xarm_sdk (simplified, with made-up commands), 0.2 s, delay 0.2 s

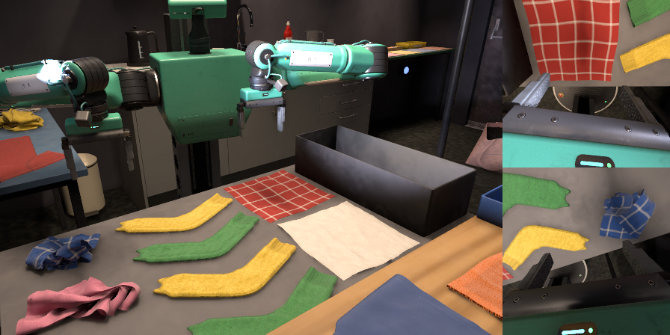R 512 -374 201, 0 0 -100, 0 -100 0, 110. L 419 66 206, 0 0 -100, 0 -100 0, 110. Base. Camera 1359 -363 534, -85 35 -40, 39 92 -2
right.set_servo_cartesian([511.7, -373.7, 200.5, -179.9, 0.1, 0.0])
right.set_gripper_position(850)
left.set_servo_cartesian([418.5, 65.7, 205.9, -179.9, 0.2, 0.0])
left.set_gripper_position(850)
base.move(0.0, 0.0, 0.0)

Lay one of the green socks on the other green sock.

right.set_servo_cartesian([511.8, -373.7, 200.5, -180.0, 0.1, 0.0])
left.set_servo_cartesian([418.6, 65.7, 205.9, -179.9, 0.1, 0.0])
base.move(11.4, -14.9, 1.2)
